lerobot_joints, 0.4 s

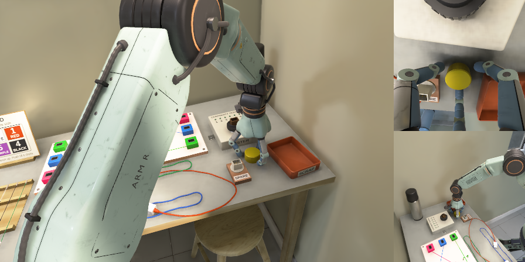R joints 4 34 87 1 48 67, 532 -38 18, -1 0 -100, 31 -95 0, 62, tips 0 -39 146, 34 20 146, -34 20 146. Torso joints 153. Base. Camera -18 -203 554, 67 43 -60, 46 -88 -12
{"j1.pos": 3.9, "j2.pos": 34.0, "j3.pos": 87.4, "j4.pos": 1.0, "j5.pos": 47.7, "j6.pos": 67.3, "grip.pos": 44, "thumb_x.pos": 0.0, "thumb_y.pos": -38.6, "thumb_z.pos": 146.0, "index_x.pos": 33.6, "index_y.pos": 19.7, "index_z.pos": 146.5, "middle_x.pos": -34.0, "middle_y.pos": 19.5, "middle_z.pos": 146.5, "t1.pos": 153.0, "forward.pos": 0.0, "left.pos": 0.0, "turn_left.pos": 0.0}

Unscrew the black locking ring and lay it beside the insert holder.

{"j1.pos": 3.3, "j2.pos": 30.0, "j3.pos": 85.5, "j4.pos": 0.8, "j5.pos": 53.4, "j6.pos": 74.6, "grip.pos": 45, "thumb_x.pos": 0.0, "thumb_y.pos": -40.1, "thumb_z.pos": 146.9, "index_x.pos": 33.8, "index_y.pos": 19.3, "index_z.pos": 146.5, "middle_x.pos": -35.0, "middle_y.pos": 20.5, "middle_z.pos": 146.5, "t1.pos": 153.1, "forward.pos": 0.0, "left.pos": 0.0, "turn_left.pos": 0.0}
